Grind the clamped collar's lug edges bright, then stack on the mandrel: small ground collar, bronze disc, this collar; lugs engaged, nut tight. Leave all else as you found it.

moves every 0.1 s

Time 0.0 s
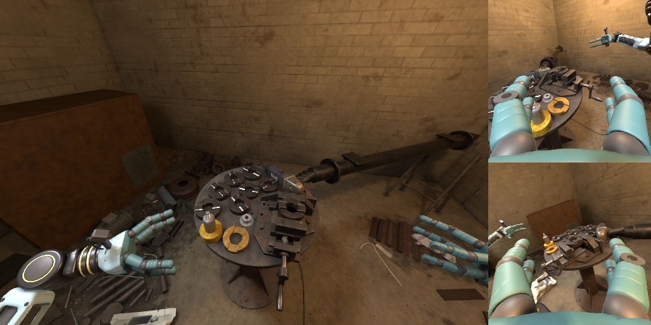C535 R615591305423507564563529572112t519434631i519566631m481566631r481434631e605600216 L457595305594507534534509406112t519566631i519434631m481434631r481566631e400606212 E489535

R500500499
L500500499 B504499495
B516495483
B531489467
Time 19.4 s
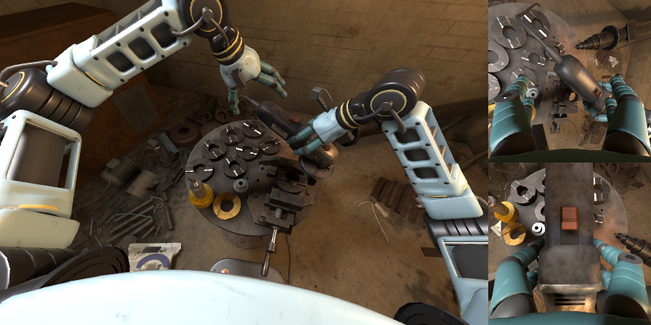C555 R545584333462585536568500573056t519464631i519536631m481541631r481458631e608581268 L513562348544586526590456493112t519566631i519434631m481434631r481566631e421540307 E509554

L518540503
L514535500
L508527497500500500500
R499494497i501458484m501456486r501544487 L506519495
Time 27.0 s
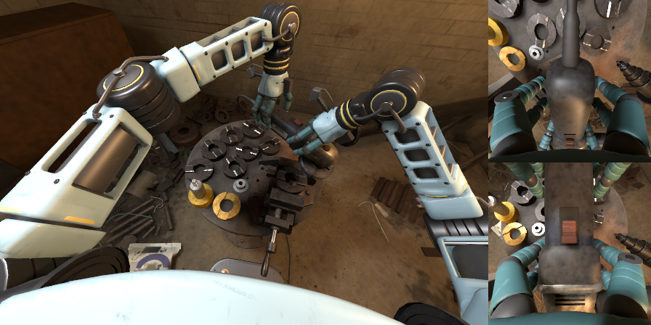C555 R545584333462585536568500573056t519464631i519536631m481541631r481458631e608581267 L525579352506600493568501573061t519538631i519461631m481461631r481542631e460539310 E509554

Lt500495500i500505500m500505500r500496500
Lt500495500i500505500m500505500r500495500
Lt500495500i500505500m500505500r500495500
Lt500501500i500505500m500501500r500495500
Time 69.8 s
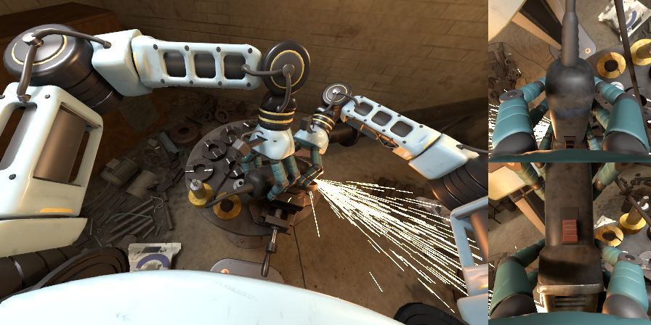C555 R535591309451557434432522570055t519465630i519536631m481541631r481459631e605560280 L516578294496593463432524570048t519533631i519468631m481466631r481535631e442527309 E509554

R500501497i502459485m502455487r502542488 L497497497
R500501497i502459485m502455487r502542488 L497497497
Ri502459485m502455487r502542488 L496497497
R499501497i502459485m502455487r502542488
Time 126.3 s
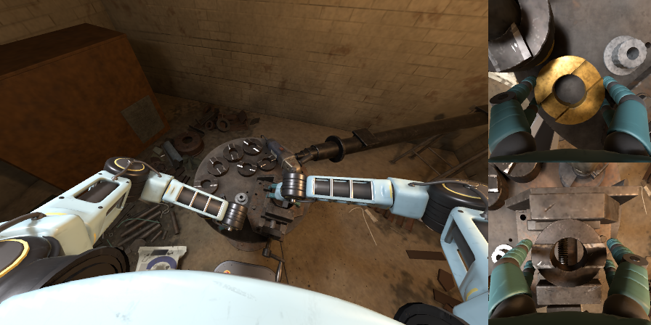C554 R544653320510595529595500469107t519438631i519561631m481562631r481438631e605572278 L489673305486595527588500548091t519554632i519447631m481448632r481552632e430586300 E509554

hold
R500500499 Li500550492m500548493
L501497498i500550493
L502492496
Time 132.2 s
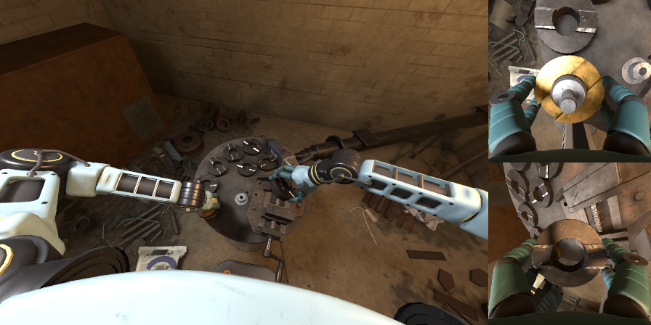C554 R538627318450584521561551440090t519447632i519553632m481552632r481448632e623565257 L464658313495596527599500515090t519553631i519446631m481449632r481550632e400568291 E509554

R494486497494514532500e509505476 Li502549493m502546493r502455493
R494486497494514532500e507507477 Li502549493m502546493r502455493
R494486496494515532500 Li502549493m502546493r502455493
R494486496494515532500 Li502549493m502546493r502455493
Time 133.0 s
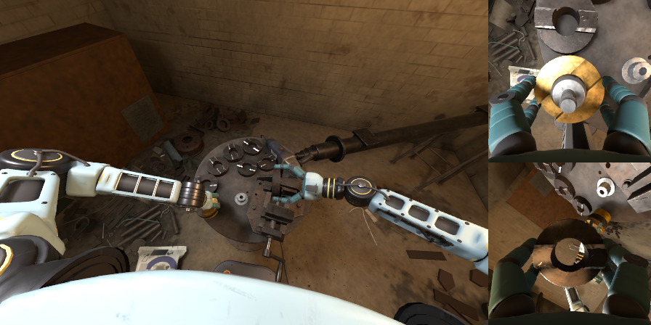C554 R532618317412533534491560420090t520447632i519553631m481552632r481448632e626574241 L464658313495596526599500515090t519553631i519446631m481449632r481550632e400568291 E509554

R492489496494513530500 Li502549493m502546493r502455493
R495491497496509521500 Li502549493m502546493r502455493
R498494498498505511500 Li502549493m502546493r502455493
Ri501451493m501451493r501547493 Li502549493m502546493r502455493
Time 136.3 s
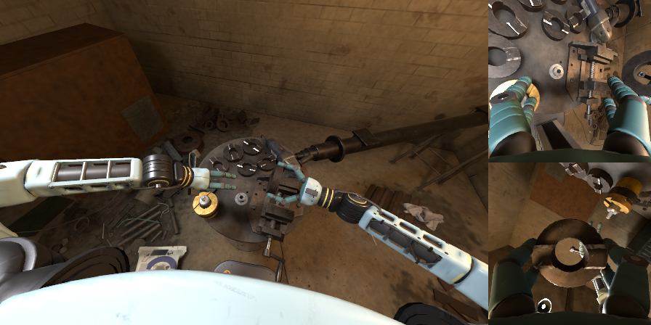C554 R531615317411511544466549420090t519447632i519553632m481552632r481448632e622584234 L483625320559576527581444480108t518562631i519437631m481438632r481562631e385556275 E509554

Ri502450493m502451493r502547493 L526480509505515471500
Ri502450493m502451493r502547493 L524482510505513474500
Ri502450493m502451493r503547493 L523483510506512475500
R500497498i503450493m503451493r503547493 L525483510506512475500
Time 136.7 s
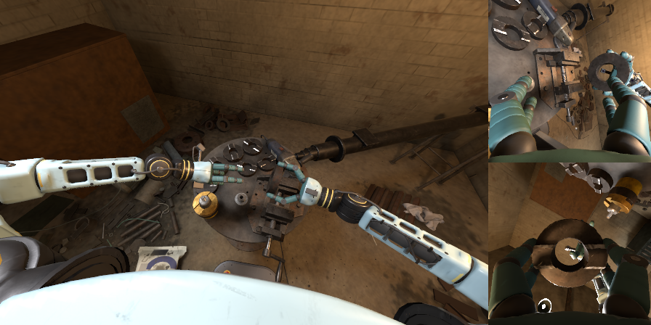C554 R531615317411511544466549420090t519447632i519553632m481552632r481448632e622584234 L492618323583552518555424465108t518562631i519437631m481438632r481562631e386557276 E509554

Ri503450493m503451493r503547493 L527482509506513473500
Ri503450493m503451493r503547493 L529483507506514471500
Ri503450493m503451493r503547493 L531486503506514470500
Ri503450493m503451493r503547493 L533493498505514471500
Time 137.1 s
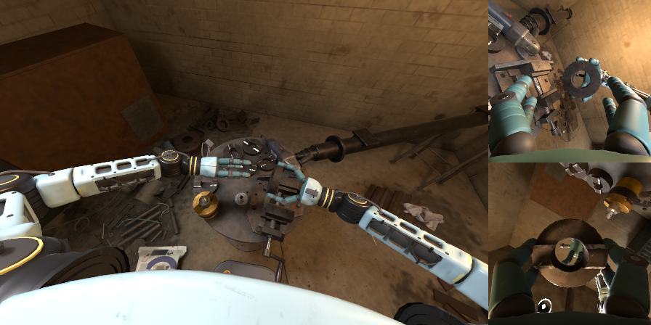C554 R531615317411511544466549420090t519447632i519553632m481552632r481448632e622584234 L504612325598518503517414452108t518562631i519437631m481438632r481562631e393576279 E509554

Ri503450493m503451493r503547493 L534499493505513473500
Ri503450493m503451493r503547493 L525502492504509480500
Ri503450493m503451493r503547493 L514501494
Ri503450493m503451493r503547493 L504500496501501496500
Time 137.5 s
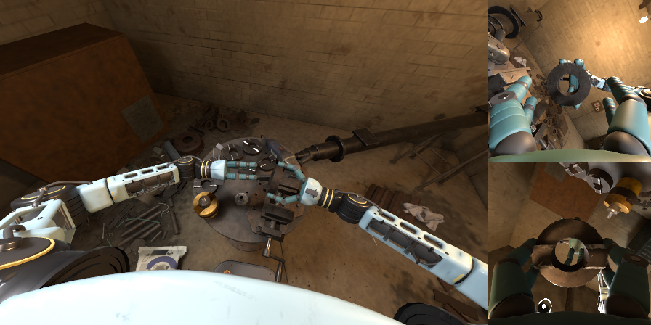C554 R531615317411511544466549420090t519447632i519553632m481552632r481448632e622584234 L510612323600500495498414449108t518562631i519437631m481438632r481562631e400585279 E509554

Rt498528500i503450493m503451493r503547493 L500499497
Ri503450493m503451493r503547493
Ri503450493m503451493r503547493 L500499499
Ri503450493m503451493r503546493 L509501496
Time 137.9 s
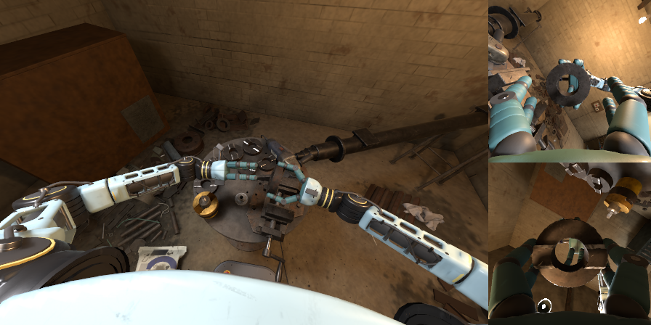C554 R531615317411511544466549420090t519447632i519553632m481552632r481448632e622584234 L511612323600500495498414449108t518562631i519437631m481438632r481562631e400585280 E509554

Ri503450493m503451493r503546493 L519504492500501500500
Ri503450493m503451493r503546493 L528506489
Ri503450493m503451493r503546493 L530506488
Ri503450493m503451493r503546493 L527505489
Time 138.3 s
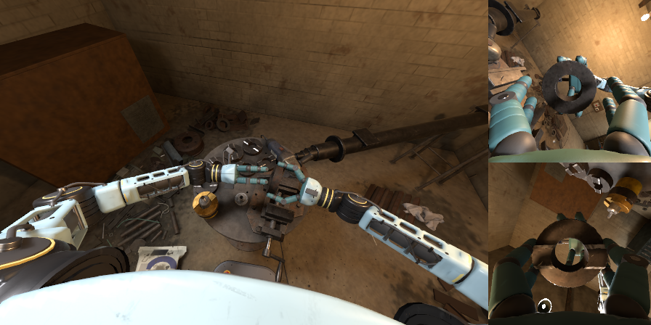C554 R531615317411511544466549420090t519447632i519553631m481552632r481448632e622584234 L520615320600500494497414449108t518562631i519437631m481438632r481562631e405589281 E509554

Ri503450493m503451493r503546493 L522503491
Ri503450493m503451493r503546493 L517502492
Ri503450493m503451493r503546493 L513502493
Ri503450493m503452493r503546493 L508501495
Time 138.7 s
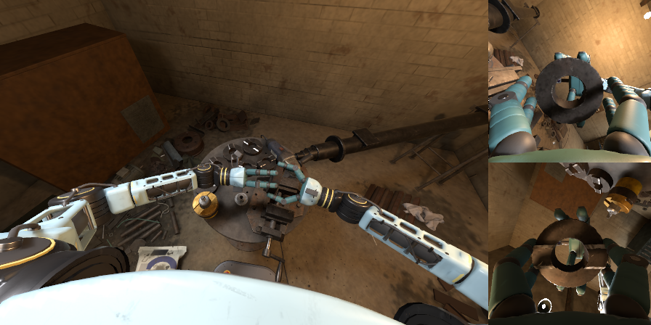C554 R531615317411511544466549420090t519447632i519553631m481552632r481448632e622584234 L526616318600500494497414449108t518562631i519437631m481438632r481562631e409592282 E509554

Ri503450493m503452493r503546493 L504500497
Ri503450493m503451493r503546493
Ri503450493m503451493r503546493
Ri503450493m503452493r503546493
Ri503450493m503452493r503546493
Ri503450493m503452493r503546493
Ri503450493m503452493r503546493
Ri503450493m503452493r503546493 L498499498
Ri503450493m503452493r503546493
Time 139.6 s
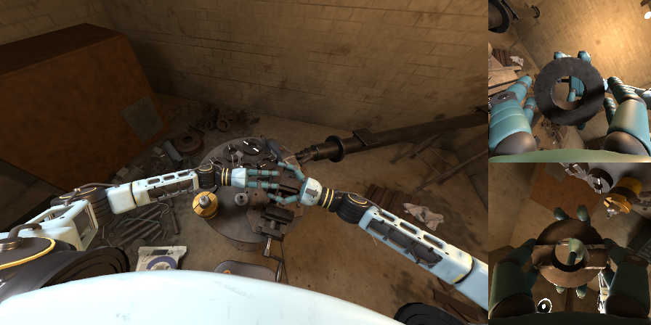C554 R531615317411511544466549420090t519447632i519553631m481552632r481448632e622584234 L527616318600500494497414449108t518562631i519437631m481438632r481562631e409592283 E509554

Ri503450493m503452493r503546493
Ri503450493m503452493r503546493 L499499499
Ri503450493m503452493r503546493
Ri503450493m503452493r504546493
Ri503450493m504452493r504546493 Lt500495500i500506501m500504500r500496500
Ri504450493m504452493r504546493
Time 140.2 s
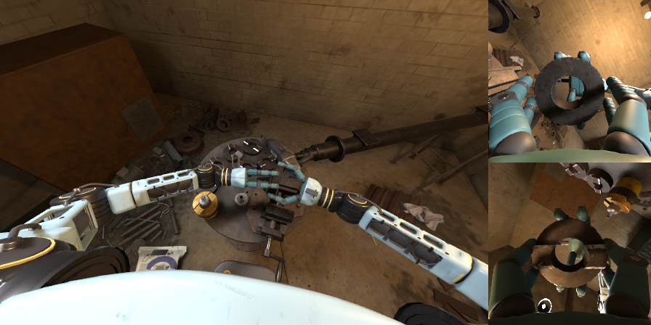C554 R531615317411511544466549420090t519447632i519553631m481552632r481448632e622584234 L526616318600500494497414449103t518559631i519440631m481440632r481560631e409592282 E509554

Ri504450493m504452493r504546493 Lt500495500r500496500
Ri504450493m504452493r504546493 Lt500495500i500504500m500503500r500496500
Ri504450493m504452493r504546493 Lt500495500i500504500m500503500r500496500
Ri504450493m504452493r504546493 Lt500501500i500501500m500503500r500496500
Ri504450493m504452493r504546493 Lt500501500i500499500m500503500r500496500
Ri504450493m504452493r504546493 Lm500498500r500500499
Ri504450493m504452493r504546493 Lt500489501i500515502m500513502r500487502
Ri504450493m504452493r504546493 Lt500477501i500534501m500532501r500468501
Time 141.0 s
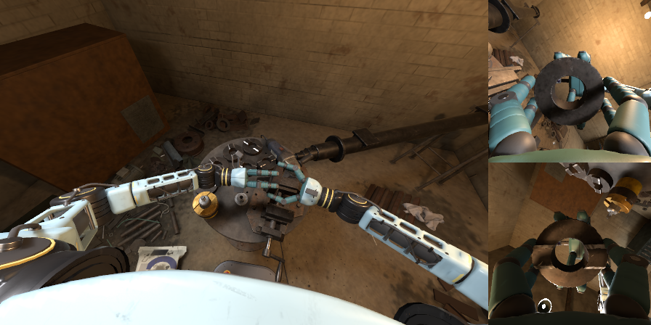C554 R531615317411511544466549420090t519447632i519553631m481552632r481448632e622584234 L526616318600500494497414449094t518554631i519444632m481445632r481554631e409592282 E509554

Ri504449492m504452492r504546493 Lt500467498i500550494m500549494r500452494
Ri504449492m504452492r504546493 Lr500453494
Ri504449493m504452493r504546493 Li500549494m500548494
Rt498528500i504450493m504452493r504546493
Ri504449492m504452493r504546493
Ri504449492m504452492r504546493
Ri504449492m504452492r504546493
Ri504449492m504452493r504546493
R499499499t499517501i503468499m503470499r503529499
Rt500503501i500495501m500495501r500505501
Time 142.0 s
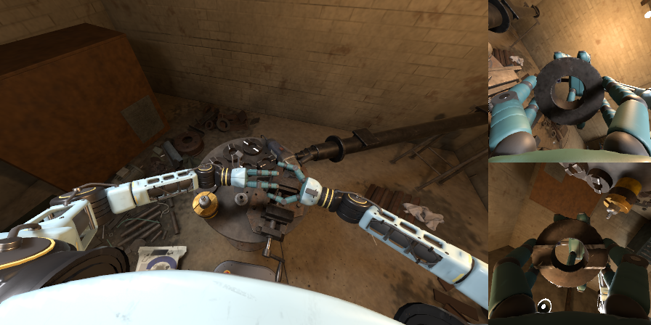C554 R531615317411511544466549420091t519447632i519554631m481553632r481448632e622583234 L526616318600500494497414449090t519552631i519446632m481447632r481552632e409592283 E509554

Rt500498500i500502500m500502500r500498500
Rt500496500i500503500m500503500r500496500
Rt500494500i500504500m500505500r500493500
Rt499494500i500503501m500506500r500493500
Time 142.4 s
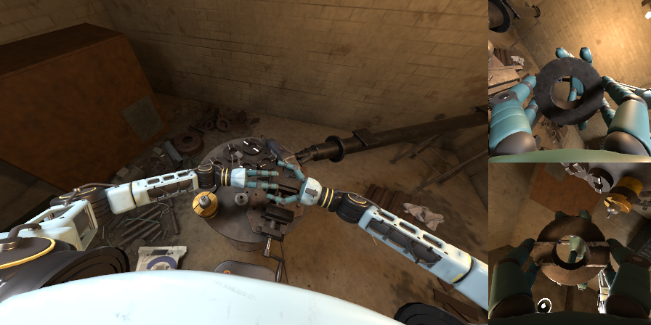C554 R530615317411510544466549420102t519442632i519560630m481557631r481444632e622584234 L526617318600501494498414449089t519551631i519445631m481446632r481551632e409592282 E509554

R500500498t499497499m500504500
Rr500498499
R503500497
R512502494i500499500
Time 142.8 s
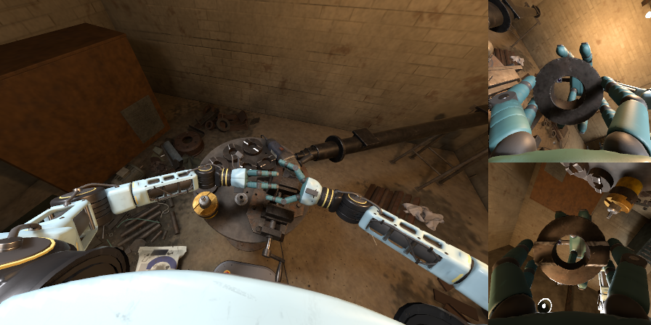C554 R531615317411510544466549420106t518440631i519562632m481561631r481440631e622584234 L526616318600500494498414449089t519550631i519445631m481446632r481551632e409592282 E509554

R521503490
R527504488
R528504488 L500497498
R528504488
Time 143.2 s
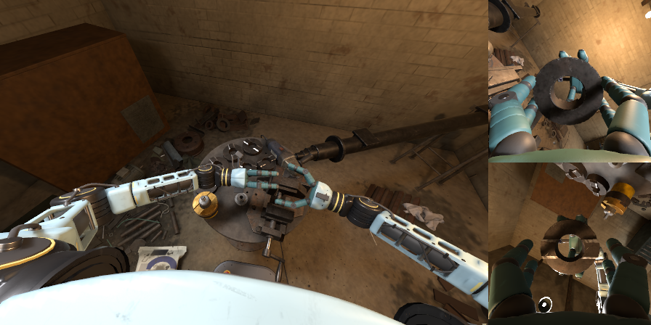C554 R539617314411510545466549420105t518439631i519561631m481561631r481439631e624580229 L526616318600500494497414449089t519550631i519445631m481445632r481551632e409592283 E509554

R525503490
R515502493
hold
hold
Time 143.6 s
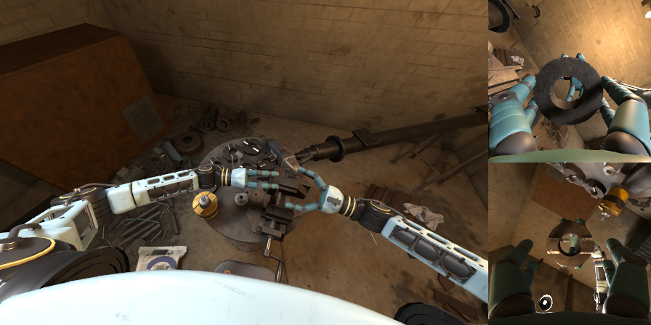C554 R546618312411510544466549420105t518439631i519561631m481561631r481439631e626577227 L526616318600500494498414449089t519550631i519445631m481445632r481551632e409592283 E509554

hold
hold
hold
R501510481504496493500t500510500i500491500m500491500r500510500 L484499497502500509500
R502521463509492487500t500512500i500489500m500488500r500513500 L469502496505499519500
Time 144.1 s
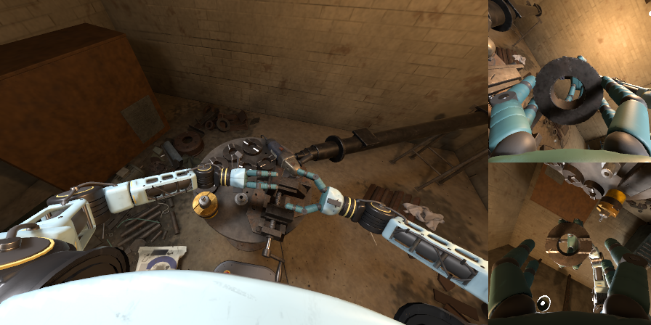C554 R546620309411513543469552420095t518445631i519556632m481557632r481444631e626577226 L524617318600506494502415448089t519550631i519445631m481445632r481550632e408591283 E509554

R503529449512489482500t500512500i500490500m500489500r500512500 L456503495507498527500
R502530445513488481500t500512500i500490499m500489499r500512500 L452503495508497529500
R503531445513487481500t500512500i500490500m500489500r500512500 L452503496508497529500i501550494m501549494r501456493
R503531446512487481500t500512500i500489500m500489500r500512500 L453503497507497529500
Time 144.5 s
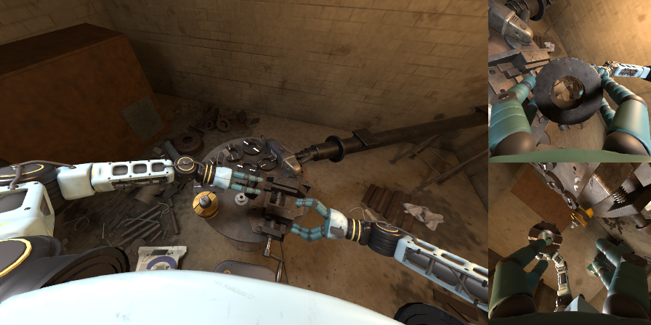C554 R548631291410527534493568427068t518460631i519544631m481543631r481459631e629569222 L509620316592540499532425442089t519550631i519445631m481445632r481550632e396571285 E509554

R503531447512487480500t500512500i500489500m500488500r500512500 L453503497507497528500
R502531449512487480500t500512500i500489500m500488500r500512500 L453503497507497528500
R501530451513487480500t500512500i500488500m500488500r500512500 L454503496508497528500
R499530454513487480500t500512500i500488500m500488500r500512500 L454503496508497529500
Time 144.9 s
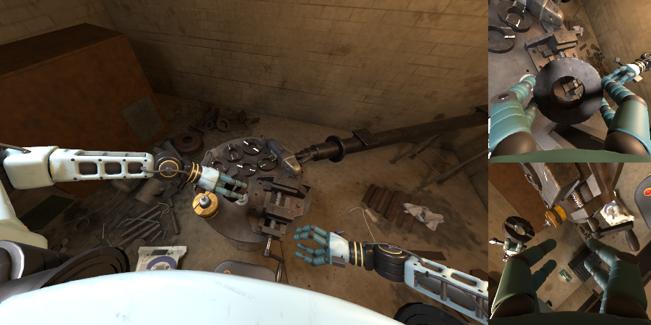C554 R548642274414543526520577439040t518475631i519531632m481530631r481472631e630563220 L493623315573568506556445438089t519550631i519445631m481445632r481550632e390554283 E509554

R497530458513486479500t500512500i500488500m500488500r500512500 L455504496508497530500
R495530462513486478500t500512500i500487500m500487500r500512500 L455505497508496530500
R493530465514486478500t500506500i500487500m500487500r500511500 L455505498508496530500
R492529468514486479500t500504500i500491500m500494500r500506500 L456504498508497528500
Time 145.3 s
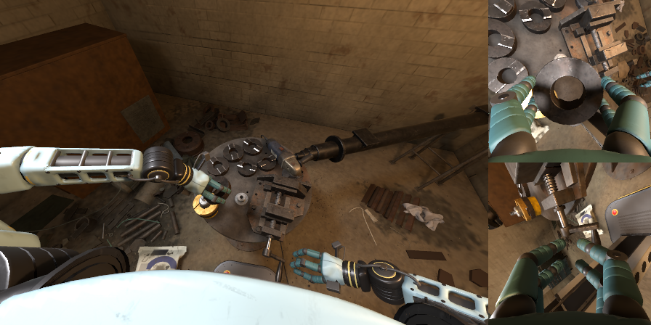C554 R547654261423560521549577458013t518487631i519517632m481515631r481486631e630563219 L477626314544588515573474437089t519550631i519445631m481446632r481550632e387550279 E509554

R493523475512489482500i500493500m500494500r500504500 L464503498507498523500
R495516481509491487500t500504499i500496499m500496499r500504499 L474502498505498516500
R496512486507493490500t500501500m500497500r500502500 L482502499503498512500
R496512487506493491500 L485502498503498510500
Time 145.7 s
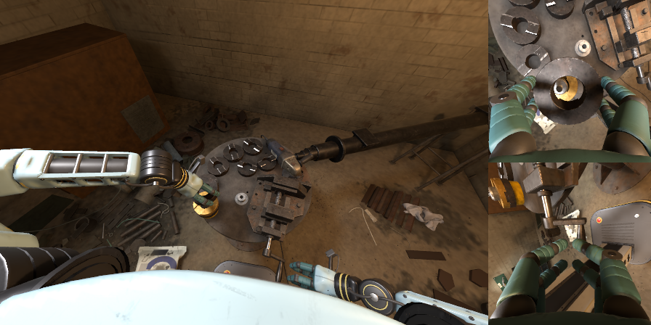C554 R545660255431570520564572472006t518490631i519512631m481511631r481489631e630566219 L467629314526594521578493438089t519550631i519445631m481446632r481551632e386550277 E509554

R497511489506494491500t500499500i500499500e496510491 L487504498503499509500
R499507492 L490512497502500507500
R500503496 L494516497m500548494r500455493
L497512498500500502500
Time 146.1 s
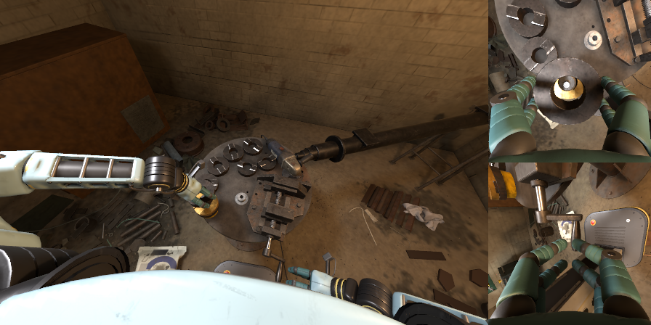C554 R544662253435573521570568478006t518489631i519511631m481511631r481489631e629568217 L464634314518596523578500438089t519550631i519445631m481446632r481551632e387551279 E509554

hold
hold
hold
R497507499501500501500 L500503498
